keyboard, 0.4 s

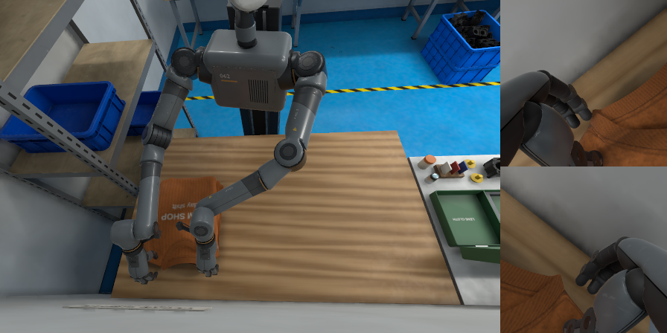R -439 904 80, 0 99 11, -1 11 -99, 43, tips 16 16 124, 26 75 125, 6 76 125, -15 73 121. L -228 902 104, 0 99 11, 3 -11 99, 39, tips 17 -19 123, 26 -74 124, 6 -75 124, -15 -73 121. Base. Camera 957, -7 87 48, 100 8 0

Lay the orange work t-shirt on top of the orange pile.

R> r1 w5 k3 x10 thumb -1 5 -1 index 0 -3 -1 middle 0 -3 -1 ring 0 -3 0 L> a1 w5 k3 x39 thumb 2 -23 -7 index -2 16 -5 middle 0 10 -2 ring 1 7 0
